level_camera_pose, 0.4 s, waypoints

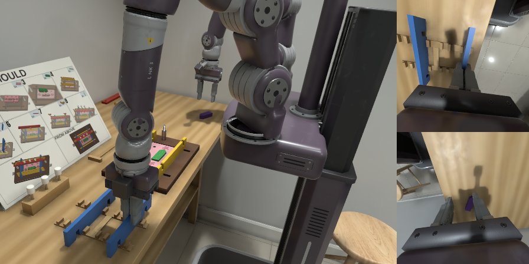R 67 376 1121, 0 100 0, -95 0 31, 46. L -101 441 487, -1 100 0, 94 1 -33, 8. Base. Camera 494, 4 43 90, 100 -9 0
R517594530500600500405500531046 L475610372499600500594501467008 B500500500

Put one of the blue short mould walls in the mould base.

L476602387499600500584501446000
